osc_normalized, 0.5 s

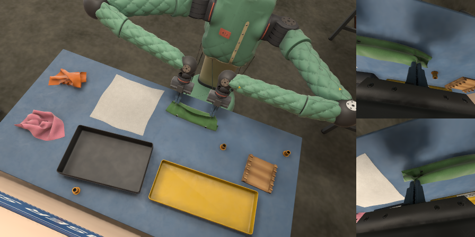R 590 -153 76, 43 -1 -90, 1 100 0, 2. L 592 43 77, 43 -1 -90, 1 100 0, 2. Base. Camera 1199 -26 1089, -45 -8 -89, -35 93 9

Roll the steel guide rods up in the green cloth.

[-0.069, 0.000, -0.147, -0.002, 0.007, 0.000, 0.97, -0.078, -0.001, -0.150, 0.000, 0.011, 0.001, 0.98, 0.000, 0.000, 0.000]
